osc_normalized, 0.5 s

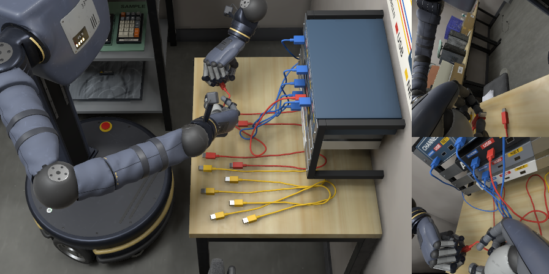R 476 20 138, -60 72 -35, 79 45 -42, 13, tips 15 27 125, 16 66 126, 6 44 74, -10 40 66, -22 39 59. L 450 96 85, 27 -42 -87, 60 78 -18, 0, tips 17 -35 107, 19 -55 108, 6 -45 62, -10 -43 56, -22 -42 51. Camera 886 -827 1394, -26 49 -84, 90 43 -3

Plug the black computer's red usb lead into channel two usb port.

[0.000, 0.000, 0.000, 0.000, 0.000, 0.000, 0.74, 0.000, 0.000, 0.000, 0.000, 0.000, 0.000, 0.000, 0.000, 0.000, 0.000, 0.000, 0.000, 0.000, 0.000, 0.000, -0.040, -0.189, 0.153, -0.115, 0.042, -0.482, 0.99, 0.000, 0.000, 0.000, 0.000, 0.000, 0.000, 0.000, 0.000, 0.000, 0.000, 0.000, 0.000, 0.000, 0.000, 0.000]
